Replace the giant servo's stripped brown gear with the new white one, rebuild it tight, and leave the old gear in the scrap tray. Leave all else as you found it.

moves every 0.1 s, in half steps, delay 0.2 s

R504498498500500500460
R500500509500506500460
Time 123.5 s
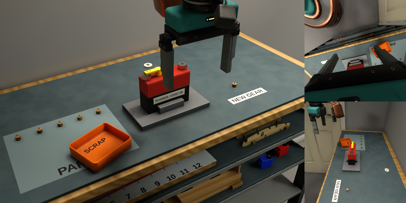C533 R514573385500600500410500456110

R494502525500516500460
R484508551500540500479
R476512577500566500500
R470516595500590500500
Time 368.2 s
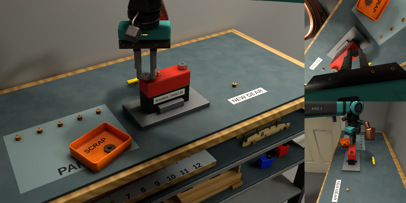C533 R491597428500600500401500514020

R504496498499578498500
R504496498499578498500
R504496498499578498500
R504496498499578498500
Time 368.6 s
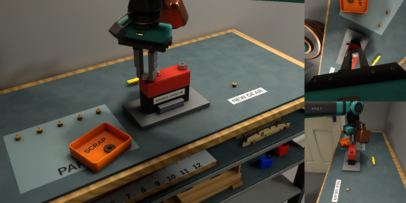C533 R491597428500600500415500553020

R504496498499578498500
R504496498500578500500
R504496498500578500500
R504496498500578500500
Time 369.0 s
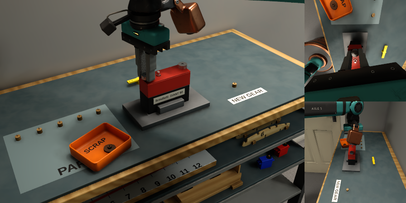C533 R491597428500600500443500582020

R504496498500578500500
R504496498500580500500
R502496499500570500500
R502496499498556501500
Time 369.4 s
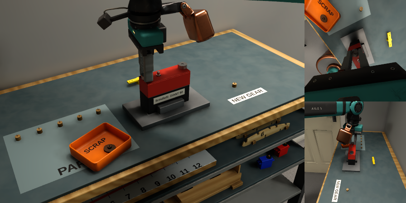C533 R491597428500600500480500598021

R502496499498540501500
R502496499498532501500
R504496498500526500500
R504496498500526500500
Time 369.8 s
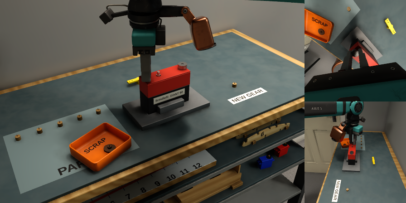C533 R491597428500600500509500600019

R504496498500522500500
hold
hold
hold
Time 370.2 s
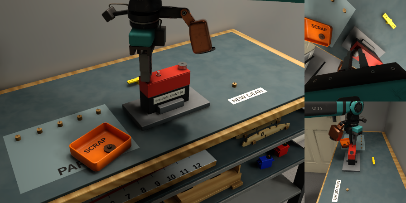C533 R491597428500600500521500598019

hold
R502496499500496500510
R502496499500458500509
R502496499500414500500
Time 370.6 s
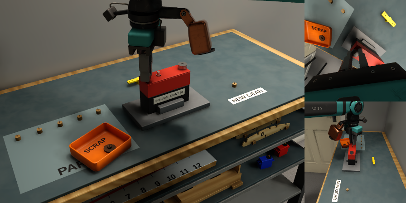C533 R491597428500600500523500597020

R502498499500376500500
R502498499500356500500
R502496499500350500500
R504496498500348500500
